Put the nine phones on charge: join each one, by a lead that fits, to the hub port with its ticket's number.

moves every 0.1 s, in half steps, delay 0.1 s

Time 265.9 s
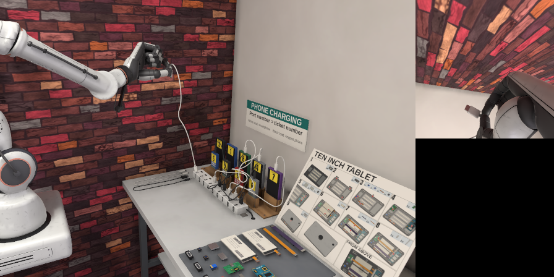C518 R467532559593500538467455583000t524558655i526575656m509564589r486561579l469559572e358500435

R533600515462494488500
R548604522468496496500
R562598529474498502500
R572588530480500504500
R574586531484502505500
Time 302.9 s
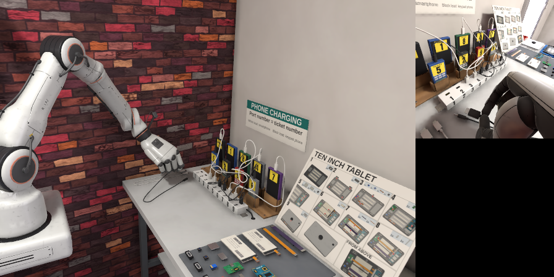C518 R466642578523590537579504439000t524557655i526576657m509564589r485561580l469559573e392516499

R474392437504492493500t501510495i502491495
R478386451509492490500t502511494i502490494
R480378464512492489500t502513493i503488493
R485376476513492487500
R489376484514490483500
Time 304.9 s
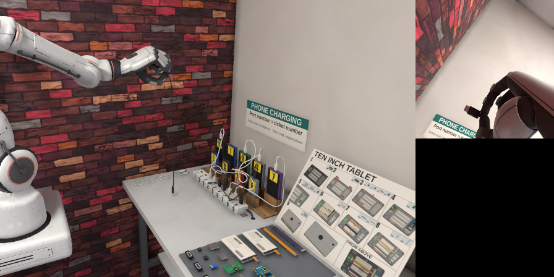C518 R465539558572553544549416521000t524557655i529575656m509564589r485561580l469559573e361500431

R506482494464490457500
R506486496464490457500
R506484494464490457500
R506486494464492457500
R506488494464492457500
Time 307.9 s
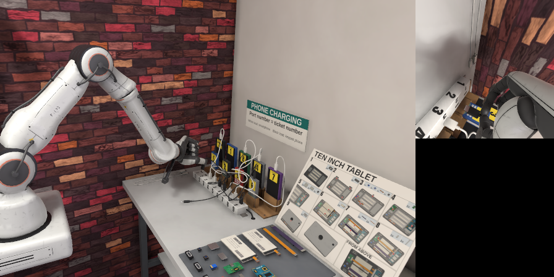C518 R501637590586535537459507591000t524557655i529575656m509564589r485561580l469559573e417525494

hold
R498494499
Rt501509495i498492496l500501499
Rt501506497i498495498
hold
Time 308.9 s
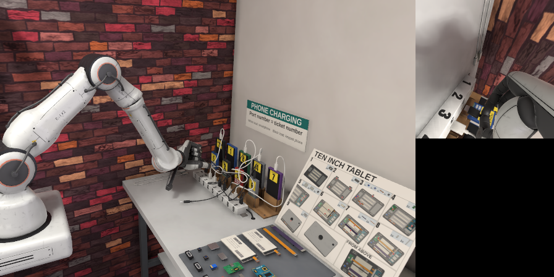C518 R504641592588528539459501591000t524557655i527575656m509564589r485561579l468560572e421532497

R499502497t502509495i502493496
R501502498t501506497i501495498
hold
hold
Rt501508496i501494497
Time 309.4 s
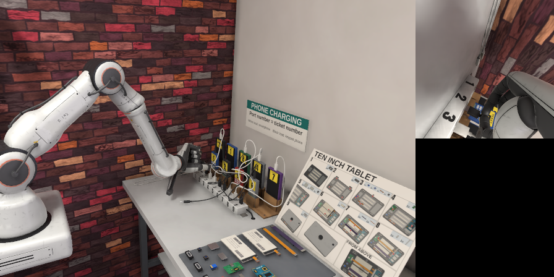C518 R504642592588525540459500591000t524557655i527575657m509564589r485561579l468560572e422534499

Rt501509495i501493496
Rt502511494i502491495
R497500495t502512494
Rt502513493i502489494
R497502495
Rt502513493
R496500494
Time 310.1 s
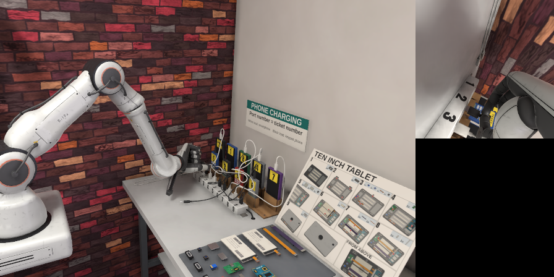C518 R504642591588525540459500591000t524557655i526575657m509564589r485561579l468560572e422534499

hold
hold
R497502497
hold
R495502496
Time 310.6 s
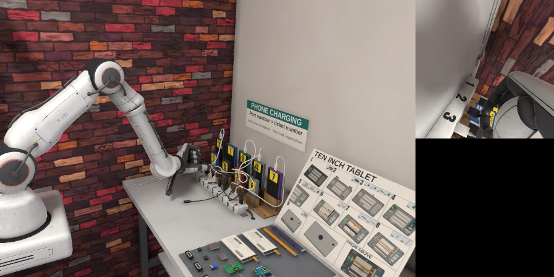C518 R503642591588525540459500591000t524557655i526575657m509564589r485561579l468560572e422534498

hold
R496500494
hold
hold
hold
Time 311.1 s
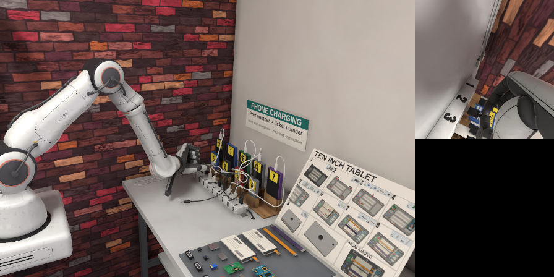C518 R503642591588525540459500591000t524557655i526575657m509564589r485561579l468560572e422533498

hold
R499502497t504521488i504482489m500500502r500500501l501499501
R499504497t505530481i506474481
R497506497t506530480i507473480m500500501
R497508497t506531479i507472479m500500499r500500499
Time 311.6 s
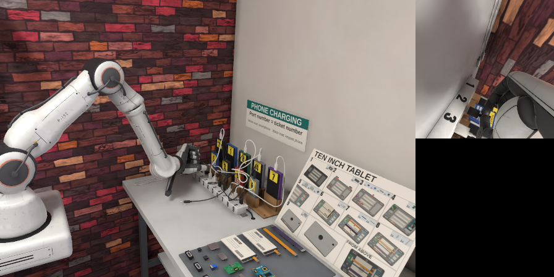C518 R503642591588525540459500591000t524558656i526575657m509564590r485561580l468559573e422534498

R497512497
R497514497
R495518496
R495520496
R496522494
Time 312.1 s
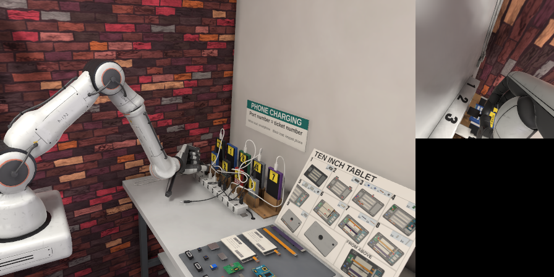C518 R503643591589524540459500591000t524558656i526575657m509564589r486561580l469559573e423534499

R496520494
R496524494
R493528496
hold
hold
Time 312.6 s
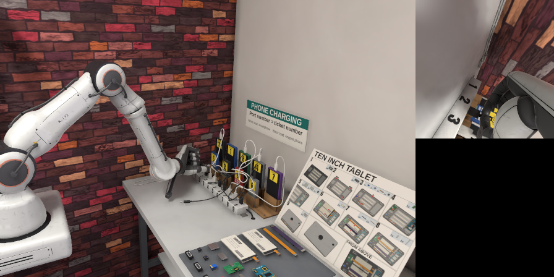C518 R503644591589523540459499591000t523558656i526575657m509564589r486561580l469559573e423536500

hold
R497512497499500502500
R499498497500500500500i506472480
R499496497t505521485i505480486m500500503r500499502l501499502
Rt502504495i501497495m500500506r500499505l502496505
R499496497t501490499i499510499m500497511r500497512l501497510
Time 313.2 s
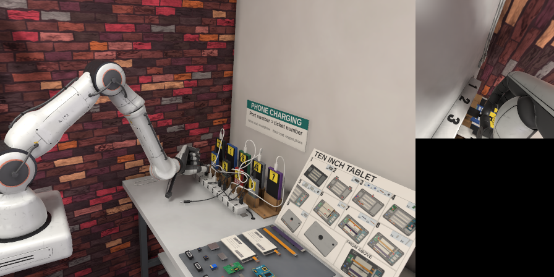C518 R503644591589524540459500591000t524558655i527575656m509563592r486560582l469557575e423535499

Rt501488500i499512500m499499512
Rt500488501i498512502
Rt500496500i499504501m500500503r500500503l501500503
Rm500500502
Ri500499500
Rt500501500
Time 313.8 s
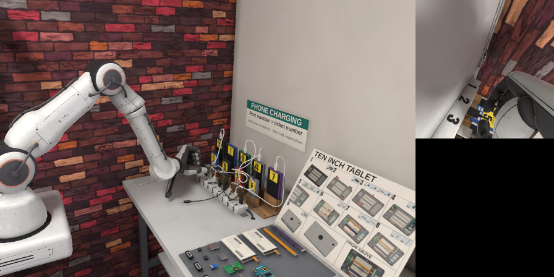C518 R503644591589524540459500591006t524546655i525587657m509562604r486557593l470555585e423535499

hold
hold
R477484486
R454472472503500505500
R442470452506496519500
R445476436510494533500
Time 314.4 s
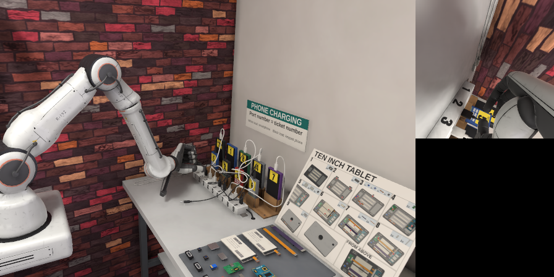C518 R496640587588526541459497591006t525547655i525587657m509562605r486558594l470555585e420531497

R460482430515494545500
R474488432518494554500
R495490439517492558500
R509490448517492558500
R519488454514492559500
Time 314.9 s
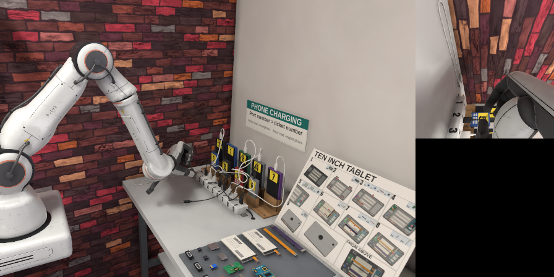C518 R488638570563557553462462585006t525547655i525587657m509562605r486558594l470555585e421521481

R524488453508492559500t500502500i500497500
R528488454502490559500t500505498i501494498m500500499r500500499l500500499
R527488456498490558500t500501500i500498500m500500501r500499500l501500500
R526488454490490558500t500506497i501494497m500500499r500500499l500500499
R524488453482490555500t501513495i502488494m500500496r500500496l501501496
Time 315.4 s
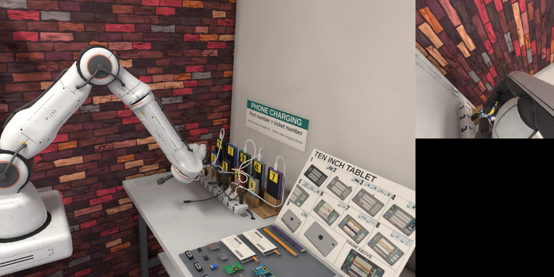C518 R492637558519580557481446582000t525551653i526583656m509561605r486557593l470555584e429523471

R522492452474494553500t500499501i500501501m500500501r500500501l500500501
R515500454467498550500l500500502
R505510453462500546500
R497520453458504543500
R490526453456508538500l501500500
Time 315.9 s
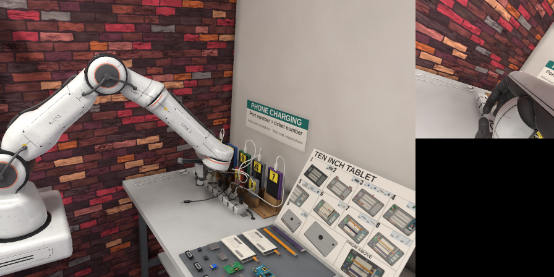C518 R493639546481592533498466594001t525550654i526583657m509561606r486557594l469556585e434527469

R488530454455510534500
R489540463462508526500
R490546473474506517500
R494530487485504508500
hold
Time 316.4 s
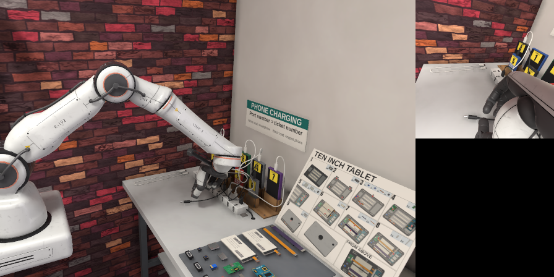C518 R490649534458591505510499600002t525550654i526583657m509561606r486557594l470556585e438533471

hold
hold
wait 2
R496500499
R496500501
hold
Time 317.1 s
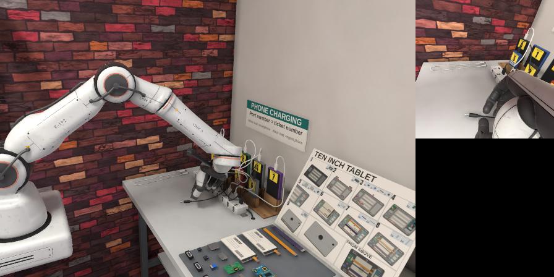C518 R490650534459591504510500600002t525550654i526583657m509561606r486557594l470556585e438534471

hold
hold
R484522516498480499500t500497500i499503500
R473546531496460501500
R470558532496460501500
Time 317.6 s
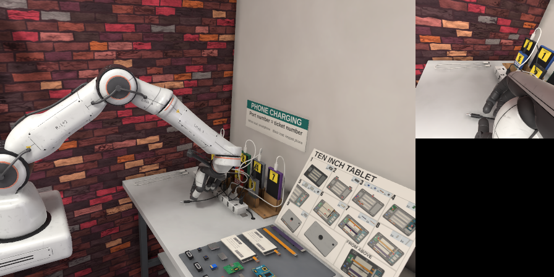C518 R488653536459591500500501600004t525548654i525585657m509561606r486557594l470555585e439535473

R480552523498472499500
R489536509500486500500
R496526501t500504500i500497500
R498512499t500506500i501495500
Ri500496501
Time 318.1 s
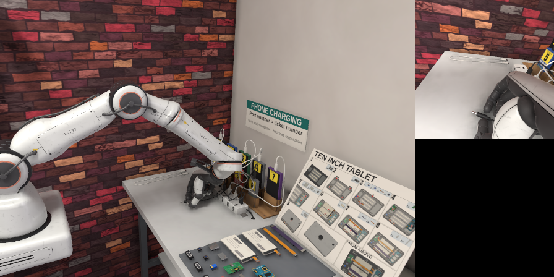C518 R485663541459591491482502598001t525550654i526584656m509561606r486557594l470555585e444547481

R497510495i500496501
Rt499502501i500497501
Ri500496501
Rt499503501
Rt499498501i500501501
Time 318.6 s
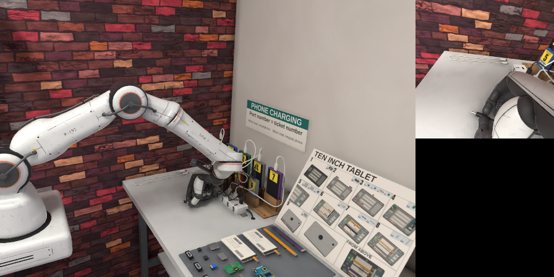C518 R485663541460591491482502598000t526553654i526580656m509561605r486557594l470555585e444547481

Rt500508496i502492496m500500498r500500498l500500498
Rt501518490i503483490m500500495r500500496l501500496
Rt502526485i504476485r500500496
Rt502525486m500500495r500500496l501501496
Rm500500495r500500496l501501496
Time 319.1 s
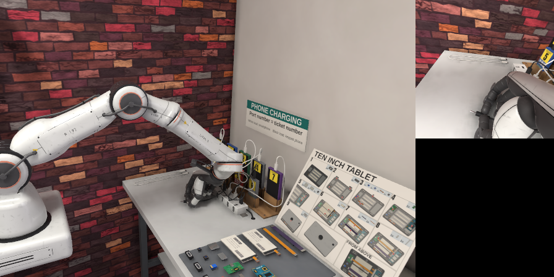C518 R485663540460591491482502598000t526555653i528578655m509561600r486557590l470556581e444547481

Rr500500496
Rm500500496r500501496l500501497
R496502499m500500496r500501496l500501497
R496494499
R496486499m500501496r499501496l500501497
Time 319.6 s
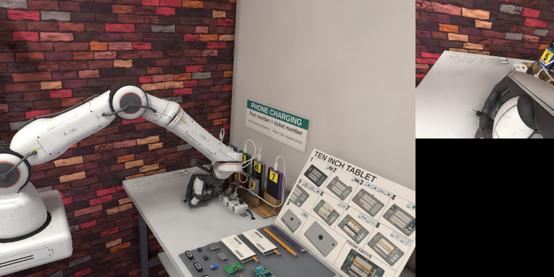C518 R485663540459591491482502598000t526555653i527578655m509562594r486557584l470558576e444547481

R497474497t503523487i504478486
R499464497t502519490i503481489m500501496r500501497l500501497
R499460497t501515492i502485492m500501496r500501497l500501497
R498472499t501511495i502488495m500501497r500502498
Ri502489494m500502499l500501499
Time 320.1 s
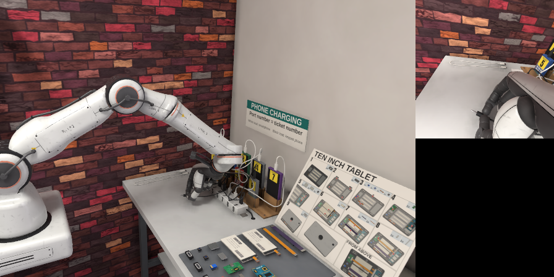C518 R484655540460591491482502598000t525555654i526578656m509563588r486559579l469559571e442543480

Rm500501501r499503500l500501501
hold
hold
hold
R513478506520500490500
R524458516541500478500
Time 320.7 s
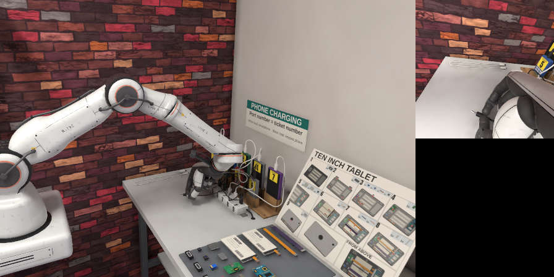C518 R484655541460591492482501598000t525555654i526578656m509564588r485562579l468560572e441541479

R530446518547504471500t502513493i503487493m500500501l501499500
R527450519546504469500t502516492i503485491
R528450524543506464500t502518490i503482489
R525452525540508461500t503521488i504480487
R521454526535508459500t503523486i504478485
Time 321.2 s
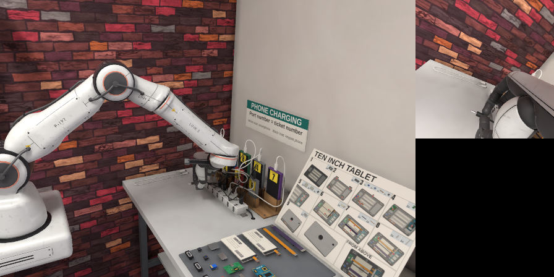C518 R493643548485595528480469593000t525555654i526578656m509564589r485562579l469560572e436531473

R518458527529510455500t504526484i504476483
R517460533526510452500t503524486i504477485
R512464533521510450500
R512466535513510447500t504525485i505476484
R512466535509512446500
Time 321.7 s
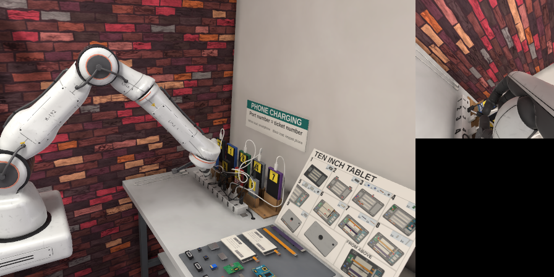C518 R501630559532579552470456585000t525556654i527578656m509564589r485562579l469560572e425520471

R509466537503510446500t503523486i504478485
R509466537498510447500t504525484i505476483
R510464539495510446500
R514468540490510446500
R526478542487510449500
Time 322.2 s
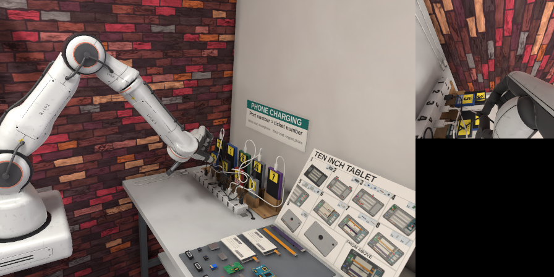C518 R506621568567556548461472588000t525556654i526578656m509564589r485562579l469560572e417515475

R540490545485510455500
R551502542488508467500
R555512537493506477500
R551518529497504484500
R541518524499502489500
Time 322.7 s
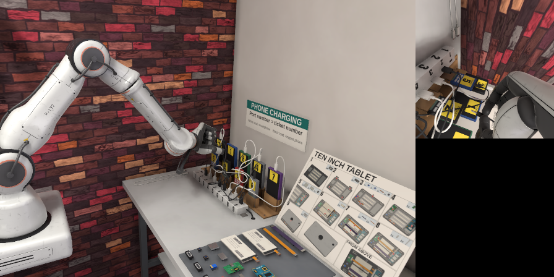C518 R519618579587533536463496593000t525556654i526578656m509564589r485562579l469560572e418520483

R521510513500500494500
hold
hold
Rt503523487i504478486m500500499
R501498498t503519490i504482489m500501497r500501498l500501499
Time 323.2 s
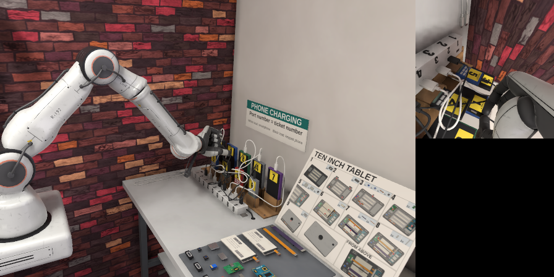C518 R525621583589529535464498593000t525556654i526578656m509564589r485562579l469560572e422525487

Rt502515493i503485492r500501497l500501498
R501498496t501512494i502488493m500500499r500501499l500500499
R501498496m500499501l501499501
hold
Ri503487493m500499502r500499501
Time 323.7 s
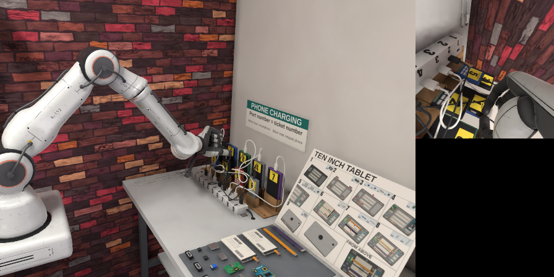C518 R525621582589529535464498593000t524556654i526578657m509565587r486562578l468560570e422525487

hold
hold
hold
hold
hold
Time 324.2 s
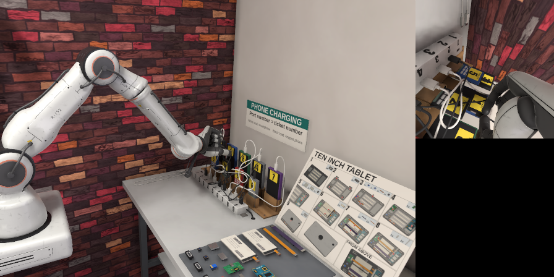C518 R525621582589529535464498593000t524556654i527578657m509564589r486561579l468560571e422525487

R502502501490500511500
R503506503483500520500
R504504501484500516500t502514493i502486492l501500501
R501508498491500510500t502517491i502483490
R501506498t503519490i502481488
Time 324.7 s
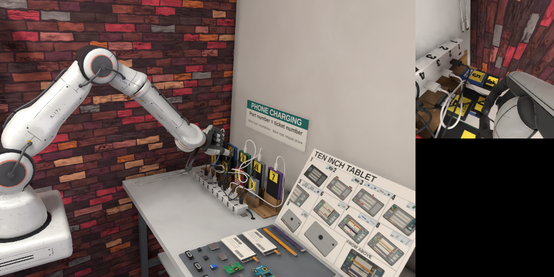C518 R526623583585542531464504593000t525556654i529578657m509564589r486561579l469560572e422524486

R499504497
Rt502515492i501485491m500501499l500500499
Rt503516491i502483489
Rt504519490i503480488l501500500
R499502497t504522488i500478486m500500501l501500501
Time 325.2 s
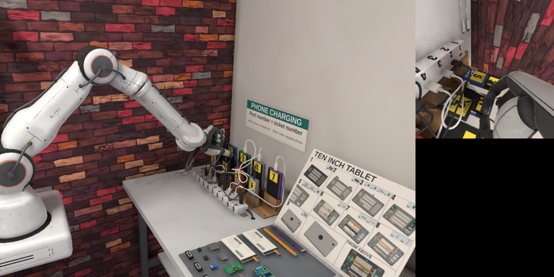C518 R526624583585543531464504593000t524556654i533577657m509565588r486561579l468559571e422524486

Rt504518490i497483489m500499500l501500500
Rt504514493i500485491m500500499r499501499l500501499
Rt504513494i501486492m500500499
R499496497t505514493i503484491m500500501l500500501
Rt505513494i503486492
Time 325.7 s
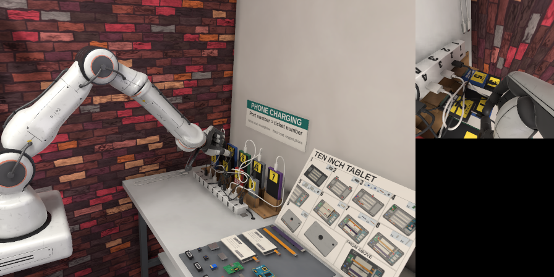C518 R526624583585543531464504593000t521556654i526578658m509564587r485562578l468560571e422524487

Rr500499501
hold
hold
R499494497508500496500
R497488497518500491500
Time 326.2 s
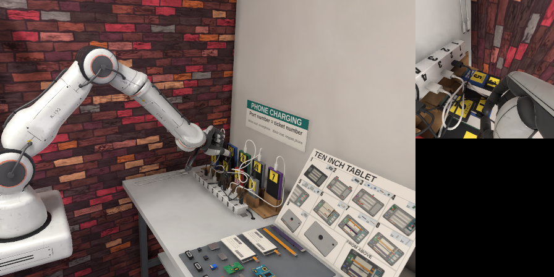C518 R525624583585541532464502593000t522556655i526578658m509564589r485561579l468560572e422524486

R496492494527500482500t504515493i503485491l501500500
R496498492530504472500t505518490i504481488
R499502491522504478500t505521488i504478486
Rt506524486i504476483
Rt507526484i506474481
